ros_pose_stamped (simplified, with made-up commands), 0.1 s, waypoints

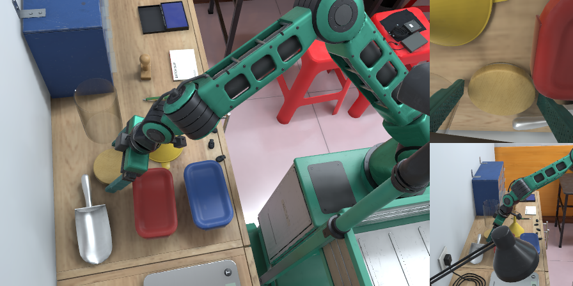R 383 693 25, 10 43 -90, -98 22 0, 114. Camera -48 634 997, 42 -19 -89, -20 -97 12
pose: {position: {x: 0.3827, y: 0.6935, z: 0.0246}, orientation: {x: -0.610, y: 0.759, z: 0.142, w: 0.179}}
gripper: {position: 0.1140}

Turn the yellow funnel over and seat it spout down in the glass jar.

pose: {position: {x: 0.3833, y: 0.6928, z: 0.0291}, orientation: {x: -0.610, y: 0.759, z: 0.141, w: 0.179}}
